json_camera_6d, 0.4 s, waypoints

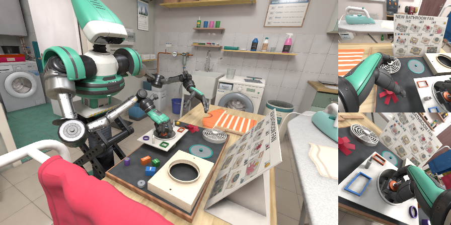R -27 110 839, 7 95 32, 87 10 -48, 33, tips 15 22 124, 24 70 125, 7 70 125, -10 42 56, -22 42 51. L 149 -24 946, -25 93 -28, -94 -17 29, 96, tips 15 12 123, 21 -106 124, 4 -106 125, -13 -107 122, -28 -104 102. Base. Camera 498, 5 -92 -38
{"right": {"position": [-0.027, 0.110, 0.839], "rotation": [0.489, -0.308, 0.816, 0.870, 0.099, -0.484], "gripper": 0.033, "thumb": [0.015, 0.022, 0.124], "index": [0.024, 0.070, 0.125], "middle": [0.007, 0.070, 0.125], "ring": [-0.010, 0.042, 0.056], "little": [-0.022, 0.042, 0.051]}, "left": {"position": [0.149, -0.024, 0.946], "rotation": [-0.219, -0.339, -0.915, -0.942, -0.169, 0.289], "gripper": 0.096, "thumb": [0.015, 0.012, 0.123], "index": [0.021, -0.106, 0.124], "middle": [0.004, -0.106, 0.125], "ring": [-0.013, -0.107, 0.122], "little": [-0.028, -0.104, 0.102]}, "base": [0.000, 0.000, 0.000]}

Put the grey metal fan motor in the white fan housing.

{"right": {"position": [-0.027, 0.119, 0.842], "rotation": [0.489, -0.307, 0.816, 0.869, 0.098, -0.484], "gripper": 0.020, "thumb": [0.018, 0.044, 0.118], "index": [0.023, 0.059, 0.122], "middle": [0.005, 0.059, 0.121], "ring": [-0.010, 0.043, 0.056], "little": [-0.021, 0.041, 0.051]}, "left": {"position": [0.149, -0.024, 0.946], "rotation": [-0.220, -0.339, -0.915, -0.942, -0.169, 0.289], "gripper": 0.096, "thumb": [0.015, 0.012, 0.123], "index": [0.021, -0.106, 0.124], "middle": [0.004, -0.106, 0.125], "ring": [-0.013, -0.107, 0.122], "little": [-0.028, -0.104, 0.102]}, "base": [0.000, 0.000, 0.000]}
